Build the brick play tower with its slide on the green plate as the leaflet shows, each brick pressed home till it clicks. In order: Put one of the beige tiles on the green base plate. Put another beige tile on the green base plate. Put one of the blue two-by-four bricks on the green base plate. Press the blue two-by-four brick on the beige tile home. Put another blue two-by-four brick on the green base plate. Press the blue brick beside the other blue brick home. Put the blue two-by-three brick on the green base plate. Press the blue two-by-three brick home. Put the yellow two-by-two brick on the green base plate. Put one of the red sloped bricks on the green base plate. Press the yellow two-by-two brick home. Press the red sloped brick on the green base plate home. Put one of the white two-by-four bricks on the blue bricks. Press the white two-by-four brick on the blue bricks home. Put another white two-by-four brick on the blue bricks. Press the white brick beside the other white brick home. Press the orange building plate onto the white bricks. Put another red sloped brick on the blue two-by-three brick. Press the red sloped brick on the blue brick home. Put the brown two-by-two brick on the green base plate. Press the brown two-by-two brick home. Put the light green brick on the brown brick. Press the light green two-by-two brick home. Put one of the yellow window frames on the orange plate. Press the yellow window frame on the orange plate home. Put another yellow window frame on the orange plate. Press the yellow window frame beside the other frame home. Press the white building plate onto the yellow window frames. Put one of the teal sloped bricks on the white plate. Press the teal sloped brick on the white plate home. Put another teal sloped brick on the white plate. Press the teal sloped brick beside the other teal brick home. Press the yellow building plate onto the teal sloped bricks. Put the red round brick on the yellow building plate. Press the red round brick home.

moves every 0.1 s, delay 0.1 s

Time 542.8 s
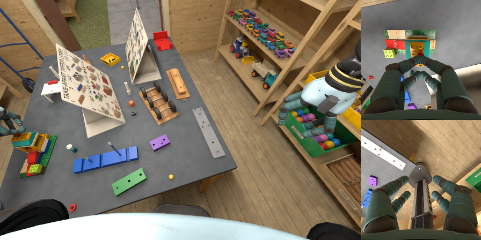C556 R577585307495600494581500441046t519469631i519531631m481531631r481469631e624544251 L337627323508600502484499599000t518504630i519494631m481495631r481505631e374557260 E504556

L499501499
L499496499
L499491498i500522488m500521488
L500484498t501495496i500511493m500511493r500489493
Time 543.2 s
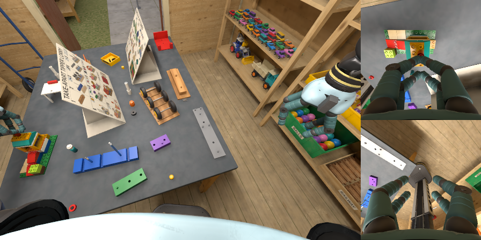C556 R577585307495600493581500441046t519469631i519531631m481531631r481469631e626544251 L338626322508600501484500599000t518504630i519494631m481495631r481505631e375556259 E504556

L503478497t501513500i500491499m500491499r500510499
L504478497t500521501i500477500m500476500r500524500
L502481498t500521501i500475501m500475501r500525501
L501488499t500517501m500481501
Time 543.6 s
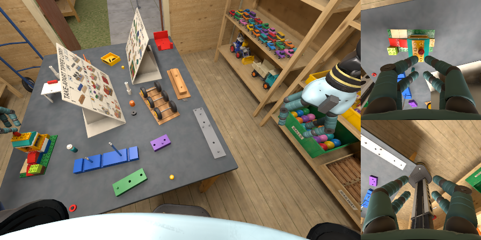C556 R577585307495600494581500441046t519469631i519531631m481531631r481469631e626544251 L338620322508600502484500599028t518522631i519478631m481478631r481522631e374554257 E504556

Lt500509500
hold
Li500499500
hold
hold
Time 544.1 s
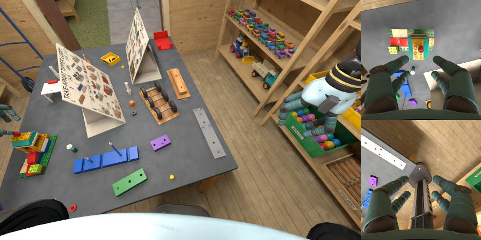C556 R577585307495600494581500441046t519469631i519531631m481531631r481469631e626544250 L338618322509600502484500599046t519531631i519469631m481469631r481531631e375554257 E504556

L501505499t500488500i500512500m500512500r500488500
L501510499
L501514499t500488500i500512500m500512500r500487500
L501514499i500505500m500506500r500494500
L502510499t500495500i500505500m500505500r500494500
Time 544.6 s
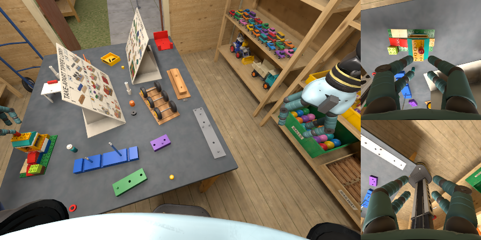C556 R577585307495600494581500441046t519469631i519531631m481531631r481469631e626544250 L338622322509600502484500599022t519519631i519480631m481481631r481519631e375555257 E504556

L501505499500499501500t500495500i500505500m500505500r500494500
Lt500495500m500505500r500494500
Lt500494500i500505500m500505500r500494500
L501499498500500500500t500494500i500505500m500505500r500494500
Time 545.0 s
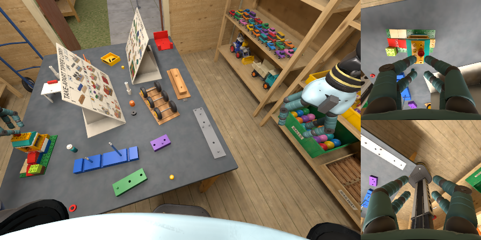C556 R577585307495600494581500441046t519469631i519531631m481531631r481469631e626544250 L338624322508600502483500599011t519513631i519485631m481486631r481513631e375555257 E504556

Lt500494500i500505500m500505500r500494500
Lt500494500i500505500m500505500r500494500
L501500499i500505500m500505500
L501503499i500505500m500505500
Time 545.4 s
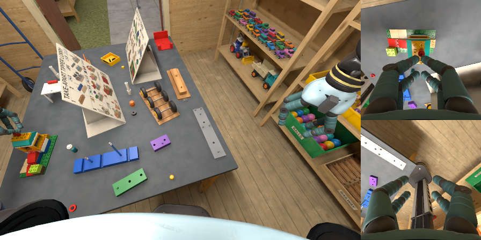C556 R577585307495600494581500441046t519469631i519531631m481531631r481469631e626544250 L338624322508600501483500599000t519506631i519491631m481491631r481506632e375555257 E504556

L501506499t500498499i500501499m500502499r500498499
L501508499t500496498i500505498m500506497r500493497
L501507499
L501506500t500496498i500506497r500493497
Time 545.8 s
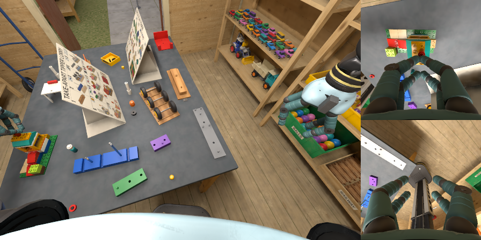C556 R577585307495600494581500441046t519469631i519531631m481531631r481469631e626544250 L339626322508600501483500599000t519504631i519492631m481493631r481506632e375556258 E504556

L501507499t500494497i500509496m500509496r500490495
L500508499t500490495i500517492m500517492r500482491
L500509499t500486493i500523487m500523487r500477486
L500510498t500487493m500522487
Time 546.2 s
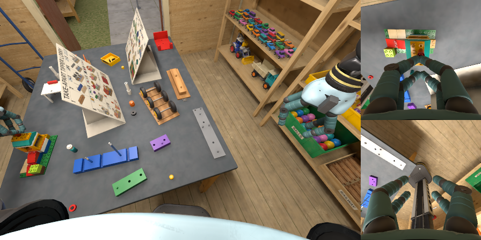C556 R577585307495600494581500441046t519469631i519531631m481531631r481469631e625544251 L338627322507600502483499599000t519503630i519492631m481493631r481504631e374557259 E504556

L500511498t500489495i500520489m500520489r500480488
Lt500489494i500521488m500520488r500479487
Lm500521487
L500506497
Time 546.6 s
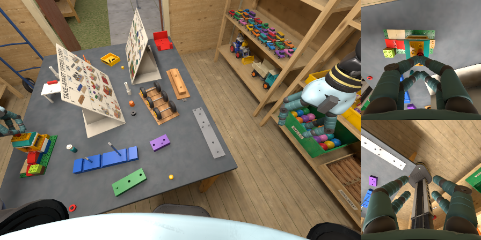C556 R577585307495600494581500441046t519469631i519531631m481531631r481469631e625544251 L338627323506600502484499599000t519502629i519492631m481494631r481504631e374557259 E504556

L500502497
L500497497i500521488
L500491497m500521488
L500484498t500497498i500511494m500511493r500489493
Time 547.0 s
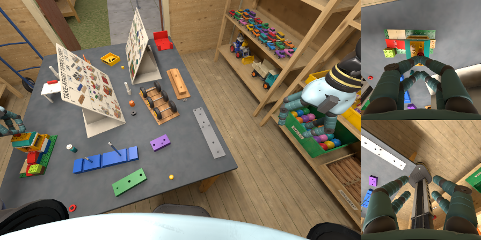C556 R577585307495600493581500441046t519469631i519531631m481531631r481469631e626544250 L339627322507600502484500599000t519503629i519493630m481494631r481504631e375556257 E504556

L500478498t500514501i500492499m500491499r500510499
L500478499t500526502i500478501m500477501r500525501
L501482499t500524502i500476502m500476501r500526501
L501488499t500516501i500482501
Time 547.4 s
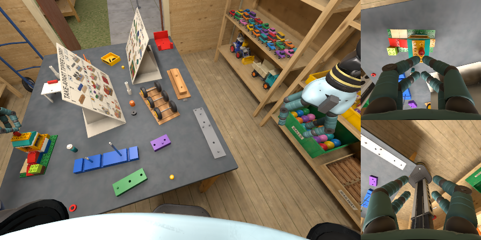C556 R577585307495600494581500441046t519469631i519531631m481531631r481469631e626544251 L338620322508600502483500599022t519521631i519482631m481482631r481517631e375554257 E504556

Li500491500
hold
hold
hold
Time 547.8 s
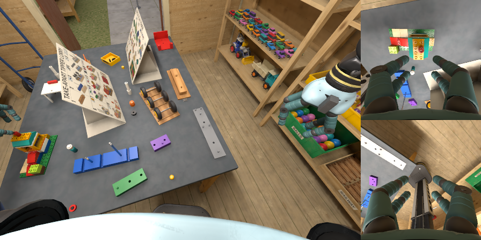C556 R577585307495600494581500441046t519469631i519531631m481531631r481469631e626544250 L339618322508600502483500599045t519531631i519469631m481469631r481531631e375554256 E504556

L508487498500502500500t500506500i500494500m500494500r500505500
L518475497500505500500t500512500i500488500m500488500r500512500
L533466496500513500500
L547463495500520500500
L560463494500526500500
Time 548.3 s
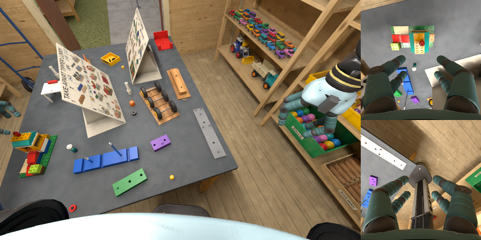C556 R577585307495600493581500441046t519469631i519531631m481531631r481469631e626544250 L345611321508600501492500600066t519541631i519459631m481459631r481541631e374549250 E504556

L568465493500530499500
L574467492500532499500
L576469492500532499500
L577471491499532499500
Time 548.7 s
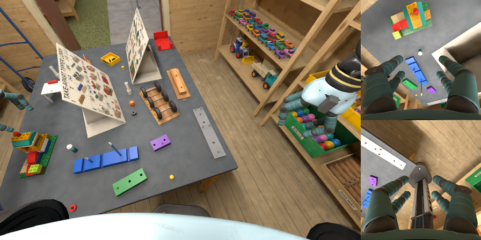C556 R577585307495600493581500441046t519469631i519531631m481531631r481469631e626544251 L367599320507600498526500597069t519543631i519457631m481457631r481543631e373544244 E504556

L577473491499532499500
L577474491499533498500
L578475492499533498500
L578477492499533499500
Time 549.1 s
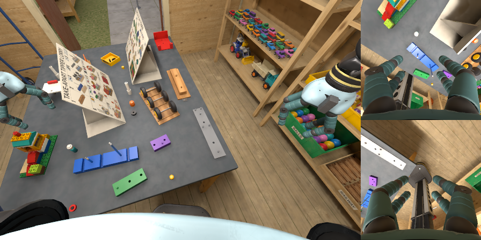C556 R577585307495600494581500441046t519469631i519531631m481531631r481469631e626544251 L393590318506600495559500581069t519543631i519457631m481457631r481543631e373546247 E504556

L578478492500532499500
L573482492500530499500e509518545
L566486493500526499500e512516544
L554494494499520499500
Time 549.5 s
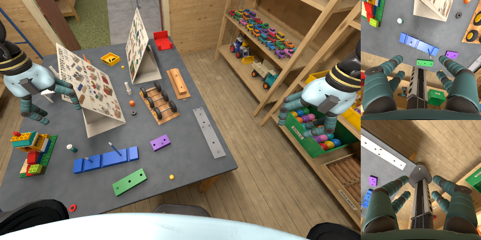C556 R577585307495600494581500441046t519469631i519531631m481531631r481469631e626544250 L418584316504600493584500554069t519543631i519457631m481457631r481543631e375552261 E504556

L542501494499513499500
L526504496
L513503497500503499500
hold
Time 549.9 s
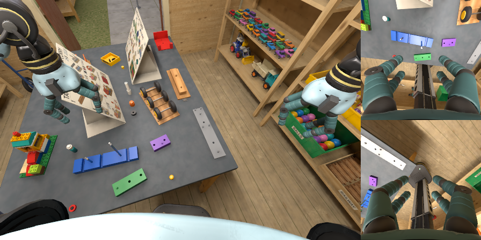C556 R577585306495600494581500441046t519469631i519531631m481531631r481469631e625544250 L431583314503600492591501541069t519543631i519457631m481457631r481543631e378554268 E504556

hold
L500499499
hold
hold
hold
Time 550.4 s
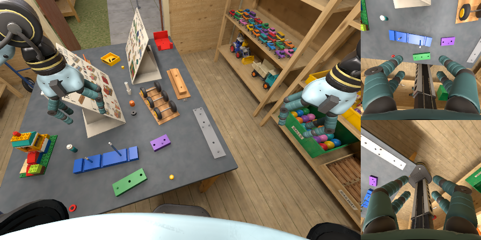C556 R577585307495600494581500441046t519469631i519531631m481531631r481469631e626544250 L432583314503600492591500541069t519543631i519457631m481457631r481543631e378554269 E504556

L499500499
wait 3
E502500
E519498
E548494
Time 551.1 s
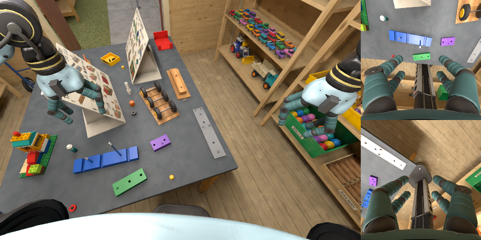C556 R577585306495600494581500441046t519469631i519531631m481531631r481469631e626544250 L432584315503600492592500540069t519543631i519457631m481457631r481543631e378554269 E504556

E582490
E607488
E616487
E605488
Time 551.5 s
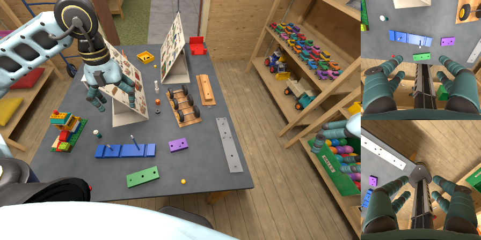C554 R597585275493600496556500417046t519469631i519531631m481531631r481469631e624545206 L463584332500600492600500507069t519543631i519457631m481457631r481543631e397555307 E524554

E577491
hold
hold
hold
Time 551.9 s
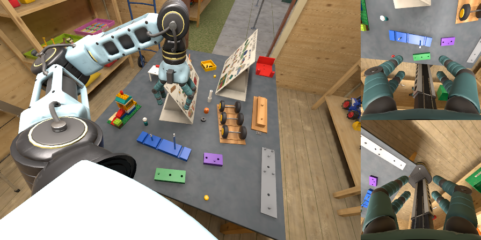C552 R606586242492600498527500404046t519469631i519531631m481531631r481469631e609545168 L497585338498600492597500475069t519543631i519457631m481457631r481543631e426556335 E542552

hold
hold
hold
hold
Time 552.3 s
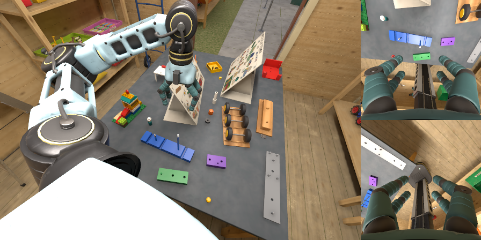C551 R606586241492600498526500403046t519469631i519531631m481531631r481469631e608545166 L498585338498600492597500474069t519543631i519457631m481457631r481543631e427556336 E543552

hold
hold
hold
hold
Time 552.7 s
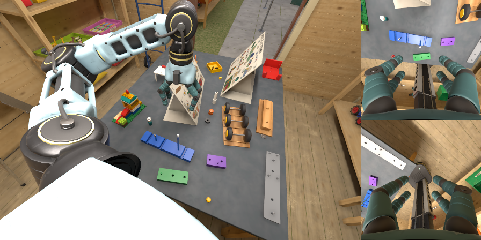C551 R606586241492600498526500403046t519469631i519531631m481531631r481469631e608545166 L498585338498600492597500474069t519543631i519457631m481457631r481543631e427556336 E543552

hold
hold
hold
hold
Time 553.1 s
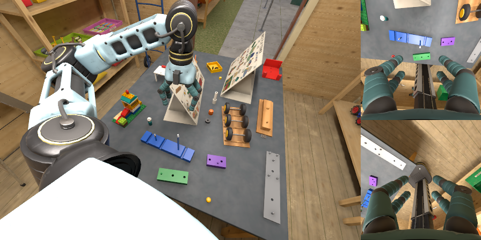C551 R606586241492600498526500403046t519469631i519531631m481531631r481469631e608545166 L498585338498600492597500474069t519543631i519457631m481457631r481543631e427556336 E543552

done
